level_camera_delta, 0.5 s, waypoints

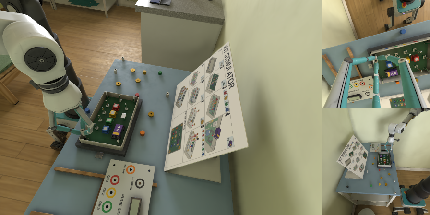R -220 478 267, 0 100 0, 81 0 58, 9, tips 0 -11 199, 8 5 198, -11 6 199. Base. Camera 557, 6 78 62, 100 -8 0

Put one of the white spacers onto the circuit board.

R500522500501501500491t500502499i499499499m503498499 B500501500
